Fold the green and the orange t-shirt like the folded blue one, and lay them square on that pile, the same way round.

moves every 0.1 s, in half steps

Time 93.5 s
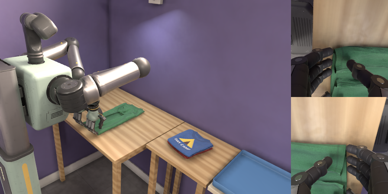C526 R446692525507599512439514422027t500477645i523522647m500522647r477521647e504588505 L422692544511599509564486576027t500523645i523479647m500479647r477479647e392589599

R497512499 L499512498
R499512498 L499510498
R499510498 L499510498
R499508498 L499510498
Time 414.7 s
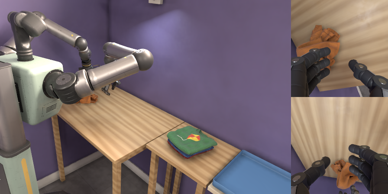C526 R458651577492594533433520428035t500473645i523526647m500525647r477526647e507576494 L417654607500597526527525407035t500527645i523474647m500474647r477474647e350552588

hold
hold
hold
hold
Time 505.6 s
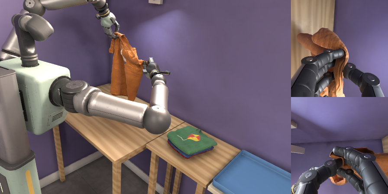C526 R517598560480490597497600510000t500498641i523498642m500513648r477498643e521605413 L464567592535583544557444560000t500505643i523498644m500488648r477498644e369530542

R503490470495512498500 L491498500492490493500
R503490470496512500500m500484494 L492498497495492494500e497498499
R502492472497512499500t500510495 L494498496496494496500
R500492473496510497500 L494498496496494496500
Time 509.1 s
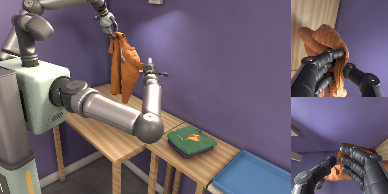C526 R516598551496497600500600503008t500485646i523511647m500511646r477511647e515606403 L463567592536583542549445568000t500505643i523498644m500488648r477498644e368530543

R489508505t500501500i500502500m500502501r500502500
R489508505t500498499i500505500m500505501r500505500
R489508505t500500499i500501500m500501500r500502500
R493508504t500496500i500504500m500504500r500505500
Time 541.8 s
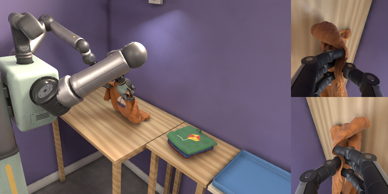C526 R491649550532583546434555448000t500496643i523500644m500513648r477500644e498560456 L454649589548583529555446564000t500504643i523498644m500487648r477498644e359556597

R476528479496498504500 L476528479496500506500
R479522481496498504500 L479524481496500506500
R482520482496500504500 L482520482
R486516485497500504500 L484516486496502502500
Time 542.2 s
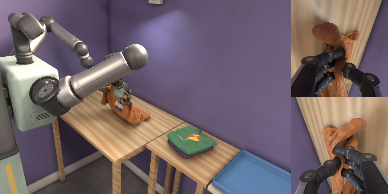C526 R487654546529585544433551446000t500496643i523500644m500513648r477500644e499562456 L450654586545585527557449564000t500504643i523498644m500487648r477498644e360558598

R487512488 L487512488e502502499
R491508491499500503500 L491508491498500501500
R495504494 L495504494
hold
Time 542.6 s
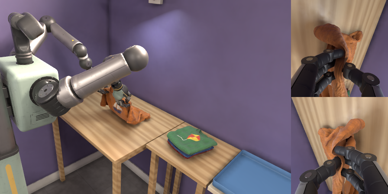C526 R486656544528586543432550446000t500496643i523500644m500513648r477500644e499563456 L448656584545586526558450565000t500504643i523498644m500487648r477498644e360558598

R497500499
Re496494504 L497498499
hold
hold
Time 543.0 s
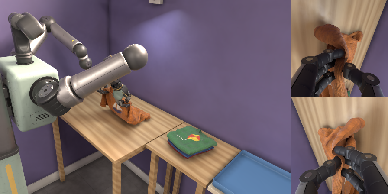C526 R486656544528586543432550446000t500496643i523500644m500513648r477500644e499562456 L448656584545586525558450565000t500504643i523498644m500487648r477498644e360558598

hold
hold
hold
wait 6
R496500496 L496502497501500502500
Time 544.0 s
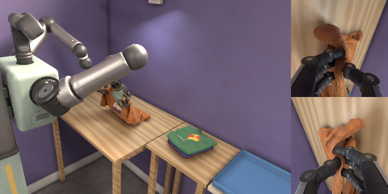C526 R486656544528586543432550445000t500496643i523500644m500513648r477500644e499562456 L448656584545586525558450565000t500504643i523498644m500487648r477498644e360558598

R493504495498500501500 L495504494499500503500
R491510491496500502500 L490510489497500504500
R487516487495498503500 L485516487497502504500
R482522482496498504500 L481522485496502504500
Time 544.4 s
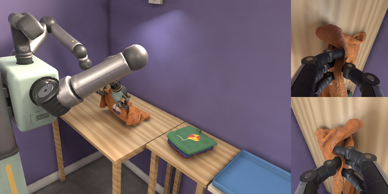C526 R484659543526587541432547444000t500496643i523500644m500513648r477500644e499563457 L446659582543587524559453565000t500504643i523498644m500487648r477498644e360559598

R479524481496500504500 L479524481496500506500
R479528479494500505500 L478530478495500507500
R475532477492498506500 L477532476495502507500
R474536475492498506500 L474534475493502508500
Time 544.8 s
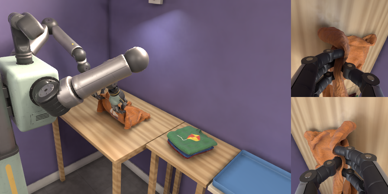C526 R480665538523590537431542441000t500496643i523500644m500513648r477500644e500565458 L442665578539590521562458567000t500504643i523498644m500487648r477498644e362562600

R472536476492498506500 L471536474494502510500
R470536472491498509500 L470536472494502510500
R470536472491500509500 L470536472494502510500e517514503
R470536472490500507500 L470536472493500508500
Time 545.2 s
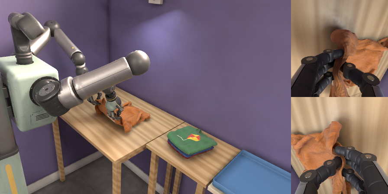C526 R474674533517593532429534438000t500496643i523500644m500513648r477500644e501569461 L436673572532593516565466567000t500504643i523498644m500487648r477498644e365565600

R471534474492498506500e501512515 L471534474493500508500e510530511
R471532474493498508500 L471534474494502510500e507542519
R474528475492500506500 L475530477493502508500
R478524478492500506500 L478524478495500507500
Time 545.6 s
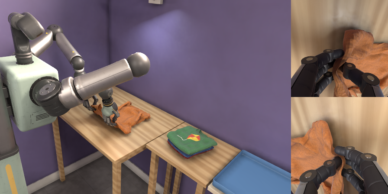C526 R468681527512596526428526436000t500496643i523500644m500513648r477500644e502572464 L430681567527596510568474569000t500504643i523498644m500487648r477498644e367572603

R479522479494498505500 L479522479495500507500
R479520479494498505500 L479520479495502507500
R479516481494500505500 L479516481495502507500
R479516481494500505500 L479516481495500507500
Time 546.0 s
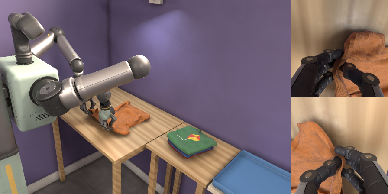C526 R464686523508597521428520434000t500496643i523500644m500513648r477500644e502575466 L426686563521597506570480569000t500504643i523498644m500487648r477498644e369575604

R479516481494498505500 L479516479495500507500
R479516481494498505500 L479516479495502507500
R479516479492500506500 L479516479495502507500
R479516479494500505500 L481514480496500506500
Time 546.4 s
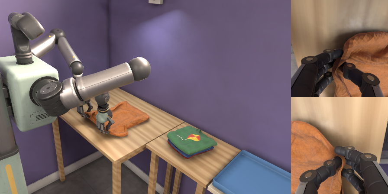C526 R459690519504599516427514433000t500496643i523500644m500513648r477500644e503578468 L421690559516599502571487569000t500504643i523498644m500487648r477498644e371577604

R479514481494500505500 L482514482496500504500
R482512482494500505500 L483512484496502504500
R484510486496498504500 L481510485496500504500
R485508487497498504500 L485508487496500504500e505502497
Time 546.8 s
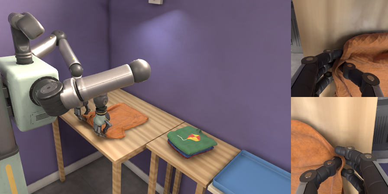C526 R455693515500599512427508432000t500496643i523500644m500513648r477500644e503580469 L418693555512599499572492569000t500504643i523498644m500487648r477498644e372580604

R488506490497500504500 L488508490497500504500e507502496
R492504493 L492504493499500503500
R495504494498500501500 L494502492499500503500
R496502496498500501500
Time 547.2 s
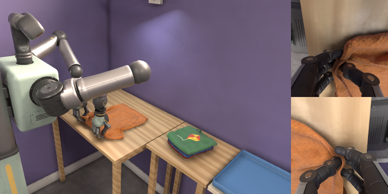C526 R454694514498599510427506431000t500496643i523500644m500513648r477500644e503581469 L416694553510599497572495569000t500504643i523498644m500487648r477498644e373580604

hold
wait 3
R498498501 L498500501
hold
hold
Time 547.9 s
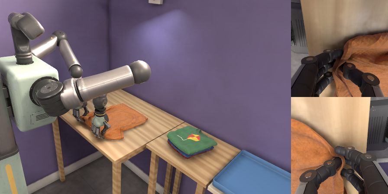C526 R454694514498600510427505432000t500496643i523500644m500513648r477500644e503581470 L416694553510599497572495569000t500504643i523498644m500487648r477498644e373580604

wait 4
Rt500507497i500501500m500488496r500501500 L499500498t500493497m500511496r500499500
Rt500500499i500505501m500492497r500505501 Lt500499499i500496501m500507497r500496501
Rt500494501i500509502m500496498r500509502 Lt500506501i500492502m500503498r500493502
Rt500492502i500509502m500498498r500509502 Lt500508502i500491503m500502499r500493502
Rt500492503i500506502m500498499 Lt500508502i500494502
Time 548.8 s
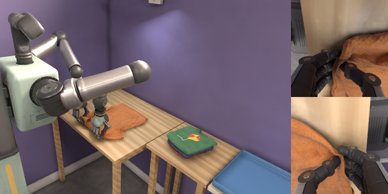C526 R454694514498600510427505432001t500492643i523507645m500511647r477507646e503581470 L416694553510599497572495569002t500508643i523492645m500489647r477493646e373580604

Rt500494502m500498499 Lt500506502m500502499
Rt500494501i500504501m500502500r500504500 Lt500505501i500496501m500498500r500496501
R496500497t500499500i500501500m500500501r500501500e499496503 L496498497t500501500i500499500m500500499r500498500
R496500496t500497500i500504500m500504500r500504500 L496500496t500503500i500496500m500496500r500496500
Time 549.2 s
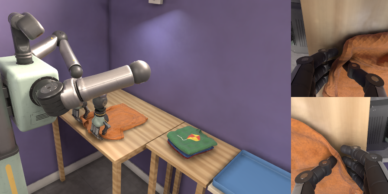C526 R453694514498600510427505432008t500486645i523511647m500511647r477511646e503581470 L416694553510599497572495569008t500514645i523488647m500489647r477489647e373580604

R495500494t500499500i500501500m500502500r500501500 L495500494t500501500i500499500m500499500r500499500
R495500494t500497500i500504500m500504500r500504500 L495500494t500503500i500496500m500496500r500496500
R493500495 L495500494t500503500i500498500
R493500495498500501500t500497500i500504500m500503500r500504500 L493500495498500501500t500504500i500496500m500496500r500496500
